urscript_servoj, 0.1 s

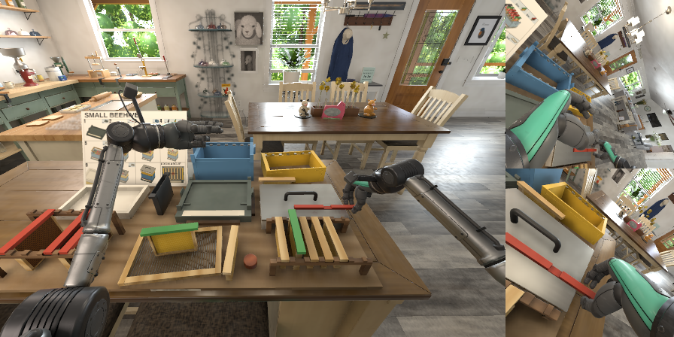R joints 39 44 -27 88 42 -69 18, 591 -318 976, 0 0 -100, 100 2 0, 22, tips 15 28 124, 24 66 125, 6 65 125, -10 40 66, -22 39 60. L joints 44 12 0 84 70 -70 60, 623 98 1224, 1 -100 0, -95 -1 31, 29, tips 15 -25 124, 24 -69 125, 6 -69 125, -10 -40 66, -21 -39 60. Torso joints 342. Base. Head 0 30. Camera 108 0 1421, 85 0 -53, 0 -100 0
servoj([0.6780, 0.7655, -0.4709, 1.5365, 0.7269, -1.2120, 0.3104]) # right
rq_move(195) # right
set_thumb([0.015, 0.028, 0.124]) # right
set_index([0.024, 0.066, 0.125]) # right
set_middle([0.006, 0.065, 0.125]) # right
set_ring([-0.010, 0.040, 0.066]) # right
set_little([-0.022, 0.039, 0.060]) # right
servoj([0.7722, 0.2012, -0.0029, 1.4667, 1.2193, -1.2155, 1.0415]) # left
rq_move(177) # left
set_thumb([0.015, -0.025, 0.124]) # left
set_index([0.024, -0.069, 0.125]) # left
set_middle([0.006, -0.069, 0.125]) # left
set_ring([-0.010, -0.040, 0.066]) # left
set_little([-0.021, -0.039, 0.060]) # left
set_torso([0.342])
set_base([0.000, 0.000, 0.0000])
set_head([0.0009, 0.5225])

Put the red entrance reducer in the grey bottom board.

rq_move(211) # right
set_thumb([0.015, 0.032, 0.124]) # right
set_index([0.024, 0.063, 0.125]) # right
set_middle([0.006, 0.061, 0.125]) # right
set_little([-0.021, 0.039, 0.060]) # right
set_ring([-0.010, -0.041, 0.066]) # left
set_base([0.000, 0.000, -0.0001])
